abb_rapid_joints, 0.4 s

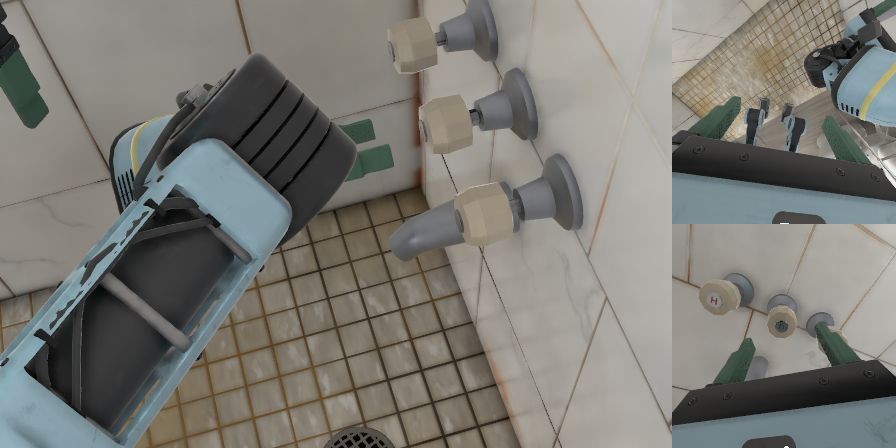R joints 129 2 -142 89 35 -115 113, 627 -208 645, 70 -71 1, -58 -56 59, 83. L joints 126 13 -64 110 95 -115 98, 431 21 826, 0 0 -100, 0 -100 0, 110. Torso joints 182. Camera 195 -495 1345, 41 33 -85, 50 -86 -9
T_ROB_R: MoveAbsJ [129.3,2.4,-141.9,88.7,35.2,-114.8,113.4], vmax, fine, tool0;
T_ROB_R: g_MoveTo 83.0;
T_ROB_L: MoveAbsJ [125.6,12.9,-63.8,110.5,94.6,-115.1,97.6], vmax, fine, tool0;
T_ROB_L: g_MoveTo 110.0;
Set_torso [181.5];

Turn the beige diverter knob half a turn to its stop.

T_ROB_R: MoveAbsJ [129.3,4.3,-143.2,86.2,32.9,-110.7,112.2], vmax, fine, tool0;
